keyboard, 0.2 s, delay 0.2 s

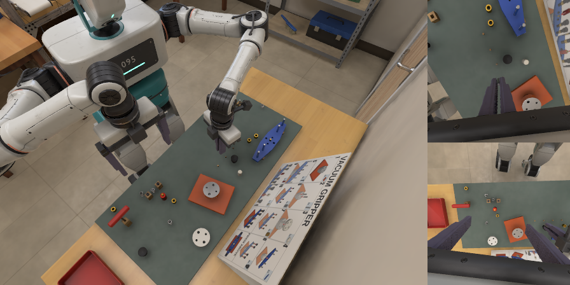R -190 565 305, 0 100 0, 75 0 67, 128. L 14 750 425, -1 100 1, 60 1 -80, 7. Base. Camera 863, -1 86 52, 100 2 0

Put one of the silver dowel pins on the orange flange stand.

L> a10 s44 x6
